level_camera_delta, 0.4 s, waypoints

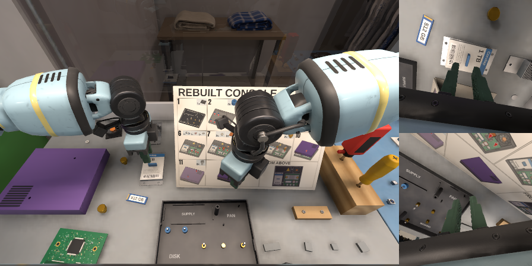R 96 411 218, 0 100 0, 69 0 72, 17. L -156 440 315, 0 100 -1, -6 1 100, 24. Base. Head 0 48. Camera 523, 0 74 68, 100 0 0

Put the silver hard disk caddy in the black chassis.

R500499500 L502523505501501500500 B500500500
